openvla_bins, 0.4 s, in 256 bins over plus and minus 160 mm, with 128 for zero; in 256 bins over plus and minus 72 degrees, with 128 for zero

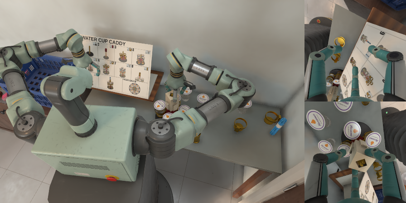R 119 -38 1060, 6 59 81, -93 33 -17, 54, tips 0 -34 147, 31 18 147, -31 17 147. L -346 -145 1136, 7 58 81, -58 -64 50, 73, tips 0 45 147, 38 -22 146, -39 -22 147. Base. Camera 1859, -7 -57 -82

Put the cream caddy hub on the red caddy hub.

128 131 133 128 128 128 70 128 128 128 127 128 128 129 128 128 128 128 128 128 128 128 132 128 128 128 128 128 128 128 128 128 128 128 128
